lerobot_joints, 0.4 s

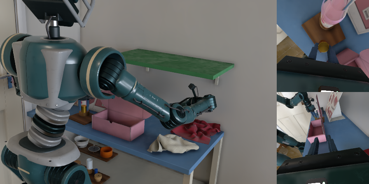R joints 44 33 -23 50 110 -94 -93, 546 -238 189, 2 94 -33, 100 -2 1, 28. L joints 32 37 -41 101 36 -98 77, 469 257 84, 16 14 -98, 64 -77 0, 30. Torso joints 439. Base. Camera -759 -839 726, 81 49 -31, 53 -85 5
{"right_j1.pos": 43.7, "right_j2.pos": 33.1, "right_j3.pos": -22.6, "right_j4.pos": 50.4, "right_j5.pos": 109.8, "right_j6.pos": -94.1, "right_j7.pos": -92.8, "right_grip.pos": 26, "left_j1.pos": 31.5, "left_j2.pos": 37.2, "left_j3.pos": -40.7, "left_j4.pos": 100.8, "left_j5.pos": 36.1, "left_j6.pos": -98.4, "left_j7.pos": 77.3, "left_grip.pos": 28, "t1.pos": 439.3, "forward.pos": 0.0, "left.pos": 0.0, "turn_left.pos": 0.0}

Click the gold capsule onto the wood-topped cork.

{"right_j1.pos": 43.7, "right_j2.pos": 33.1, "right_j3.pos": -22.6, "right_j4.pos": 50.6, "right_j5.pos": 109.9, "right_j6.pos": -94.1, "right_j7.pos": -92.6, "right_grip.pos": 26, "left_j1.pos": 44.2, "left_j2.pos": 41.3, "left_j3.pos": -41.0, "left_j4.pos": 104.0, "left_j5.pos": 47.3, "left_j6.pos": -108.1, "left_j7.pos": 78.6, "left_grip.pos": 0, "t1.pos": 438.3, "forward.pos": 0.0, "left.pos": 0.0, "turn_left.pos": 0.0}
